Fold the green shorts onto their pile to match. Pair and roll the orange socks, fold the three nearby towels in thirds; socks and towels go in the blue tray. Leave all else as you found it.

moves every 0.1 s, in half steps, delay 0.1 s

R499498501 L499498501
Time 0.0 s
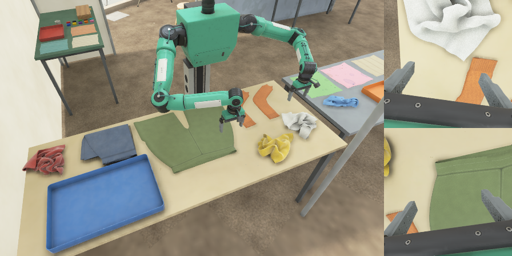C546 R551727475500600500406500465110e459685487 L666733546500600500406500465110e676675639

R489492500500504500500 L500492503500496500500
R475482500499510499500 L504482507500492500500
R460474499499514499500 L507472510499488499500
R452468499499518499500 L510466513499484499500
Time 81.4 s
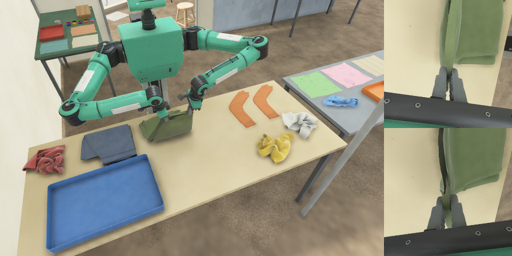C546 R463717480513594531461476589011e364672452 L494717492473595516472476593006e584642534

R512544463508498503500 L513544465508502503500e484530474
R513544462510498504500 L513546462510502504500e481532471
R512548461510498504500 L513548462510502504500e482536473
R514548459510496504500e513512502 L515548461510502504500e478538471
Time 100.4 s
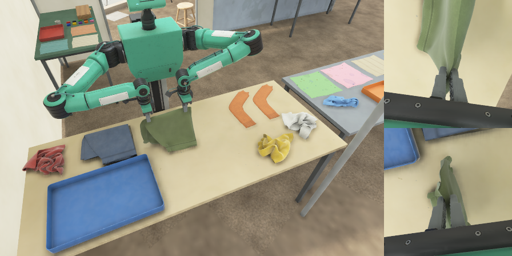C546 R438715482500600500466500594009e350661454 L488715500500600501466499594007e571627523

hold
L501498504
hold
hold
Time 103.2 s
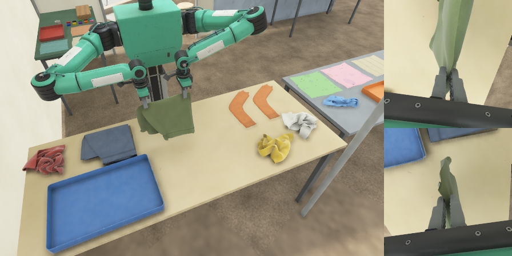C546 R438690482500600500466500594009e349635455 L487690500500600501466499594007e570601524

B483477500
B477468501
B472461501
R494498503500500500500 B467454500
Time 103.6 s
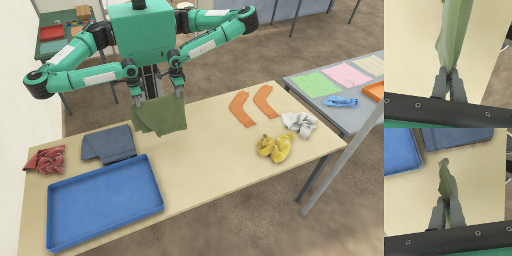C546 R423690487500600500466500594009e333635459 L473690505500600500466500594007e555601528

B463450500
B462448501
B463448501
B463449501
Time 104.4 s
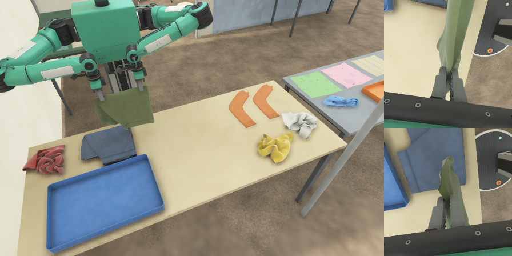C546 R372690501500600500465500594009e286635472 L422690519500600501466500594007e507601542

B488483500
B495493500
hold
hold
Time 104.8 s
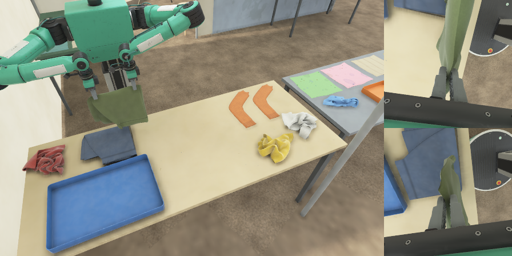C546 R370690501500600500465500594009e281635473 L419690520500600501466499594007e502601544

hold
hold
L494496506499500499500
hold
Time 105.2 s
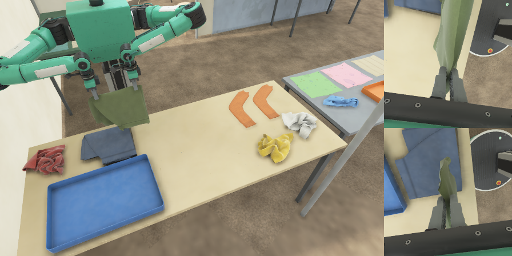C546 R369690502500600500465500594009e281635473 L419690520500600500466500594007e502601544

hold
hold
hold
hold
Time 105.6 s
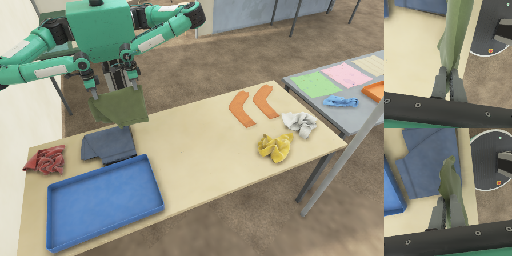C546 R369690501500600500465500594009e281635473 L419690520500600500466500594007e502601544

hold
hold
hold
hold
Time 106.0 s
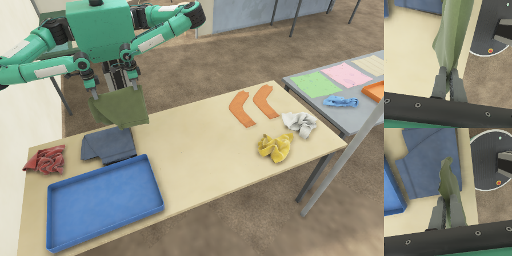C546 R369690502500600500465500594009e281635473 L419690520500600500466500594007e502601544

hold
hold
hold
hold
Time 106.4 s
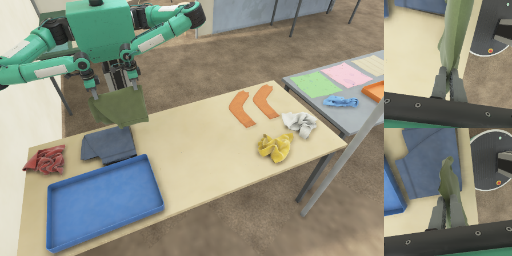C546 R369690502500600500465500594009e281635473 L419690520500600500466500594007e502601544

hold
hold
hold
hold
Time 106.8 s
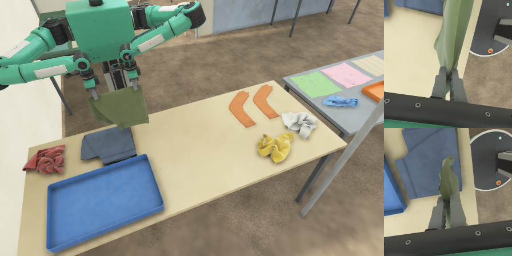C546 R369690502500600500465500594009e281635473 L419690520500600500466500594007e502601544

hold
hold
hold
hold
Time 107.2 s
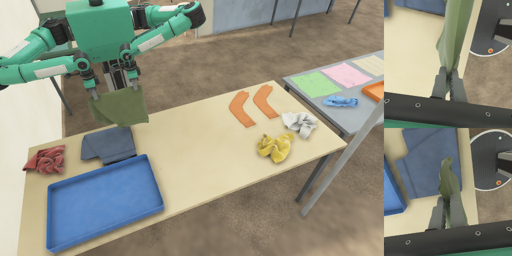C546 R369690502500600500465500594009e281635473 L419690520500600500466500594007e502601544

hold
hold
hold
hold
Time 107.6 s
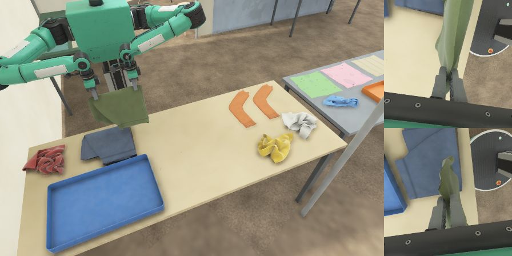C546 R369690502500600500465500594009e281635473 L419690520500600500466500594007e502601544

R496498490 L496498490
R495500477 L495500477
R494500465 L494500465
R491500456 L492500457
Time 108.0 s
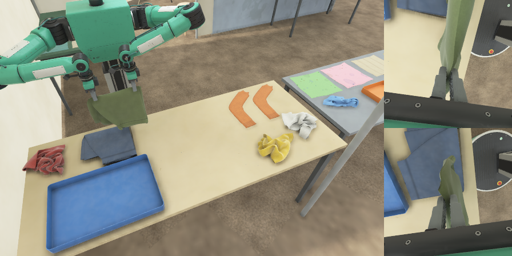C546 R368690495500600500465500594009e278635474 L418690514500600500466500594007e500602542

R490500452 L491502450
R488502447 L490502446
R488502442 L490502443e476506476
R488502439 L490500440e472506474
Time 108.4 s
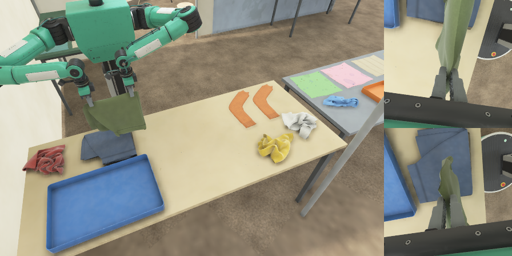C546 R366691483500600500465500594009e273635476 L415691501500600500466500594007e496603537

R488502436 L488502436e475512474
R488502436 L487502435e469514471
R488500436 L489502433e471514473
R487500435 L489502433e468514473
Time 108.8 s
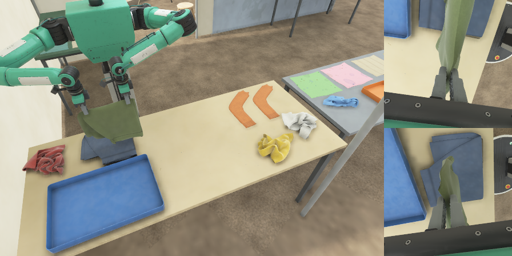C546 R363692468500600501465500594009e270634478 L412692487500600501466499594007e489606531

R487502435 L490502435
R488502436 L490502438
R491500442 L491500442
R493500446 L493500446
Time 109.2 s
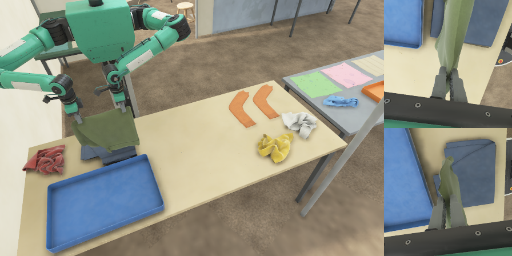C546 R360693454500600501465499594009e269634478 L410693473500600501465499594007e482609526

R492500452 L492502452
R492500457 L494500456e471512481
R494498465 L494498465e475508485
R495498472 L496500473e482510490
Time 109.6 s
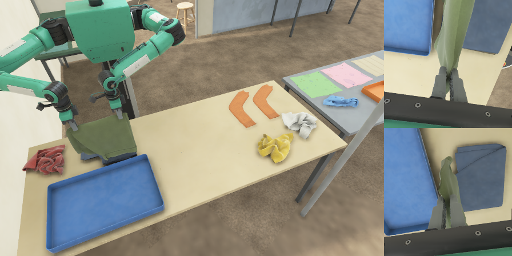C546 R358693445500600500465500594009e270634478 L408693463500600501466500594007e476611522

R497498486 L499500487e487508493
hold
R501496504499500501500
hold
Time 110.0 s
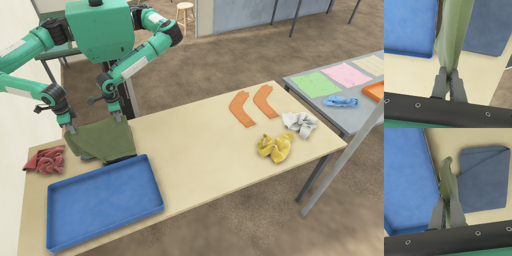C546 R358694443500600500465500594009e271634478 L407693462500600500465500594007e474612521

hold
hold
hold
hold
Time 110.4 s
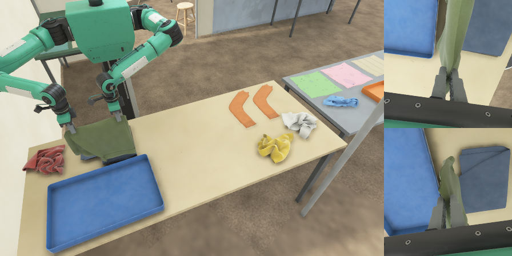C546 R358693443500600500465500594009e271634478 L407693462500600500465500594007e474612521

hold
hold
hold
hold
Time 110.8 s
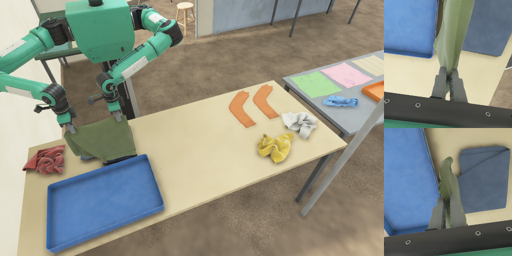C546 R358693443500600500465500594009e271634478 L407693462500600500465500594007e474612521

hold
hold
hold
hold
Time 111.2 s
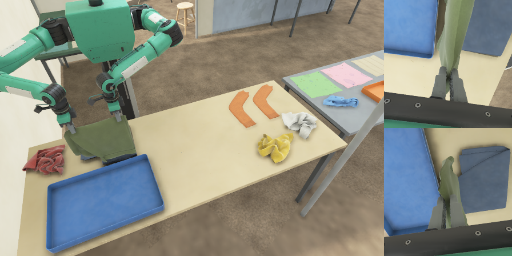C546 R358693443500600500465500594009e271634478 L407693462500600500465500594007e474612521

hold
hold
hold
hold
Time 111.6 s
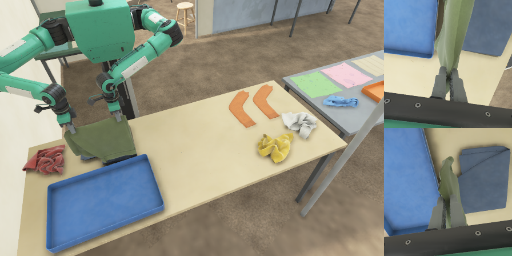C546 R358693443500600500465500594009e271634478 L407693462500600500465500594007e474612521

hold
hold
hold
hold
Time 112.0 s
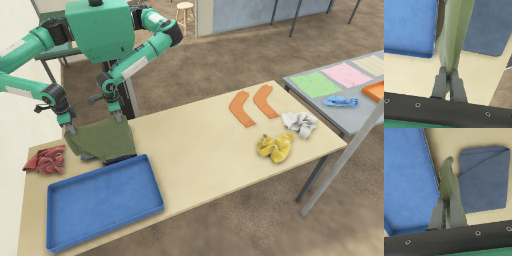C546 R358693443500600500465500594009e271634478 L407693462500600500465500594007e474612521

hold
hold
hold
hold
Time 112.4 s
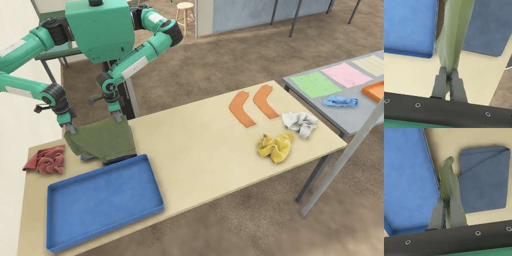C546 R358693443500600500465500594009e271634478 L407693462500600500465500594007e474612521

hold
hold
hold
hold
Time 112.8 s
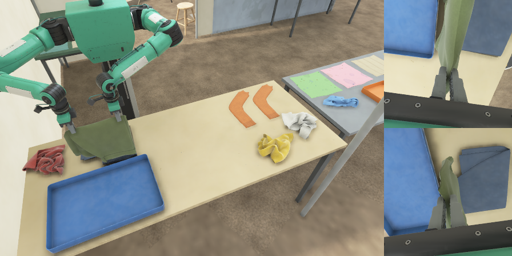C546 R358693443500600500465500594009e271634478 L407693462500600500465500594007e474612521

hold
hold
R506500492 L506500492
R510504479 L510504479
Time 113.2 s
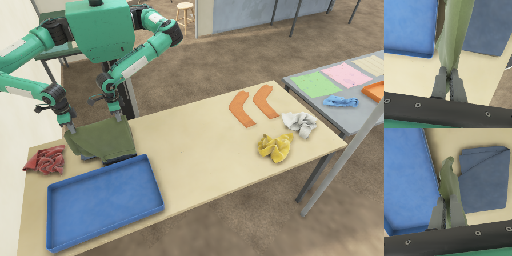C546 R358694443500600500465500594009e271634477 L408694461500600500465500594007e474612521

R515508469 L515510469
R516512465 L516512465499500501500
R512516475 L512516475
R506518489 L506518489
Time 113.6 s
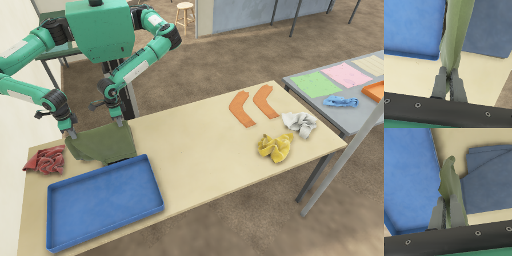C546 R361698435500600500465499594009e276636475 L411698453500600500465500594007e472617520

R501522501e509506497 L501522501e490516493
R498528507 L500528508e492516494
R497534511 L498534513e492518494
R497536511 L498538513
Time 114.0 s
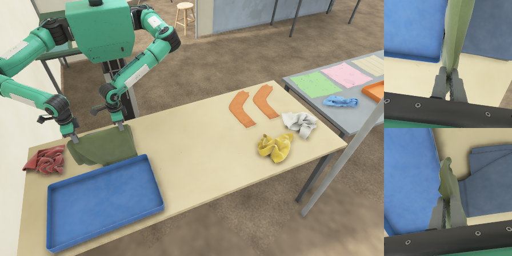C546 R360704436500600500465500594009e276638475 L410704454500600500465500594007e471619519

R497534514 L498534513
R495532515 L497532514
R495530518 L495530518
R493530521 L492530524
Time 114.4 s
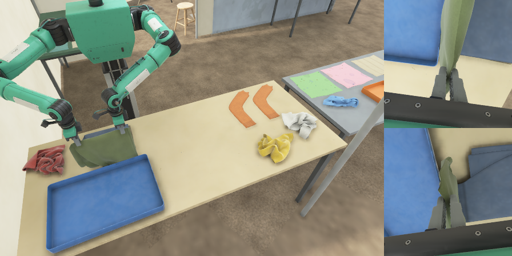C546 R359712439500600500465500594009e275642476 L409712457500600500465500594007e471623519

R492526524 L492526527
R491524528 L491524528
R491520531 L492520530
R491514531 L491516531
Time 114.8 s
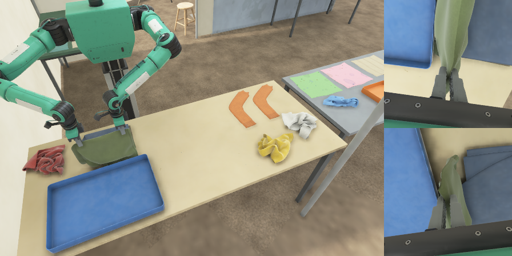C546 R357717444500600500465500594009e272644478 L407717462500600500466500594007e472626519

R489508532 L491510531e501500499
R488504534 L489504532499500499500e501496501
R487502535499500499500 L489500535e500494500
R487502535497500497500 L488502537496500499500
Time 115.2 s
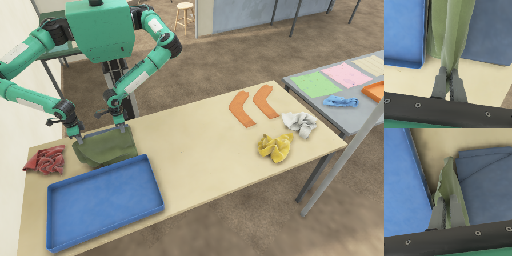C546 R355719451500600499465501594009e268644480 L405719469500600499465501594007e473625519

R487500535497500497500 L488500537
R488502537497500497500 L488502537496500499500
R488502537497502497500 L489502535494500497500
R488504534496502496500 L488504534492500497500
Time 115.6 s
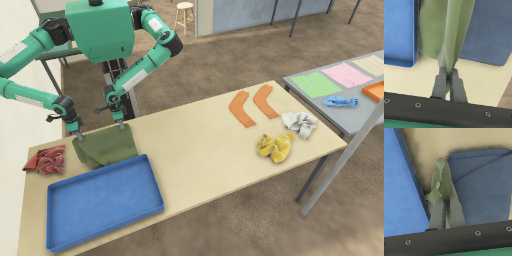C546 R352720458503600497466504594009e263645484 L402720476502600495465505594007e474623520

R487508532493500496500 L488508534492500497500
R488514534492500494500 L488514534490500496500e490494496
R488520534492500491500e473504518 L488520534487500496500
R488522531490500490500 L489524532486500494500
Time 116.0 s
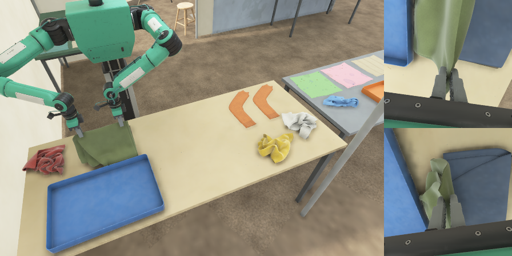C546 R349724464507599491466511593009e257646488 L399723482504599487466514593007e472622519

R491520525492500491500 L491520525487500496500
R494514517493502493500 L495514518492500497500
R498504510 L498506510496500499500
hold
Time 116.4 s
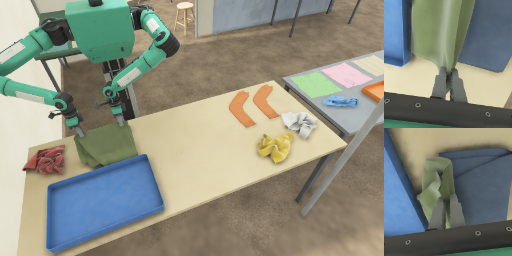C546 R348727468512598486467517593009e253647491 L398727486507598481466520592007e470623518

R501498501
L503498503
hold
hold
R500500506499500499500 L500500506497500500500
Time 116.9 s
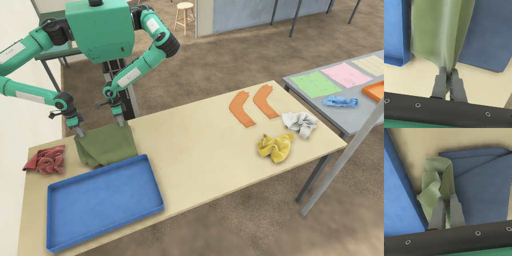C546 R348727468512598486467517593009e253647491 L398727486507598481466520592007e470624518

R497504508497500497500 L500504508496500499500
R496508513494500497500 L498510513493500496500
R494512517493500496500 L495514515490500496500
R493516521490502493500 L493516521487500496500
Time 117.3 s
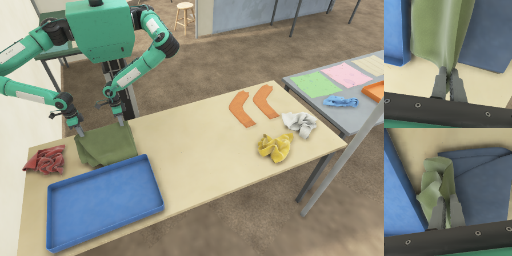C546 R347729470515597483468521592009e251648493 L397729488509597476467525591007e468625517

R491520525489502491500 L491520525487500496500
R490524527489502491500 L491524528486500494500
R490526527487502490500 L490526530485500493500
R490526530487502490500 L491528531485500493500e468524489
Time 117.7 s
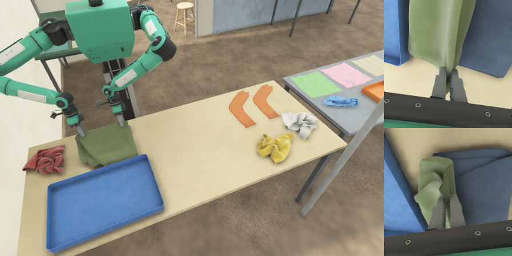C546 R345734474520595476470529591009e247651498 L395734493512594468467535588007e463630516

R488526531487502490500 L491528531483500494500
R489526532487502490500 L491526531483500494500
R488526531487502490500 L490526530483500494500e479550498
R491518522490502493500 L492518524487500496500e493552504
